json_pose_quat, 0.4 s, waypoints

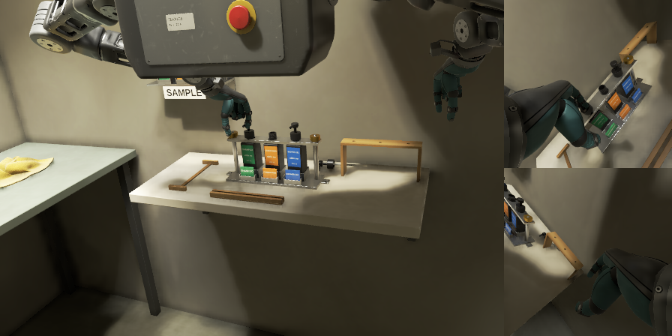R 375 -340 238, -1 0 -100, 93 36 -1, 37, tips 15 11 124, 15 83 125, 7 44 74, -10 40 65. L 382 204 176, 0 -1 -100, -93 36 -1, 38, tips 15 -11 124, 16 -85 125, 6 -44 74, -10 -40 66. Base. Camera -698 -346 545, 83 40 -38, 39 -91 -10
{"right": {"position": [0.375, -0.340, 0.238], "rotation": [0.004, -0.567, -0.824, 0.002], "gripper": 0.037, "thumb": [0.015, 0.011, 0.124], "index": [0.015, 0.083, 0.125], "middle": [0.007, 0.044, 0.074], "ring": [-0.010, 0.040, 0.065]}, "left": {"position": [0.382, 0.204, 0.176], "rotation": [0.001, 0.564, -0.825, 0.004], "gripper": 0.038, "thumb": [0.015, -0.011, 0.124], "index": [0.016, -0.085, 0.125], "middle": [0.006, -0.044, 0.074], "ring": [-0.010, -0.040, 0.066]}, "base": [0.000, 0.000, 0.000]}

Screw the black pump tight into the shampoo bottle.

{"right": {"position": [0.375, -0.339, 0.237], "rotation": [0.005, -0.567, -0.824, 0.002]}, "left": {"position": [0.381, 0.205, 0.177], "rotation": [-0.001, 0.570, -0.822, 0.002], "gripper": 0.021, "index": [0.013, -0.071, 0.124], "middle": [0.006, -0.043, 0.073]}}
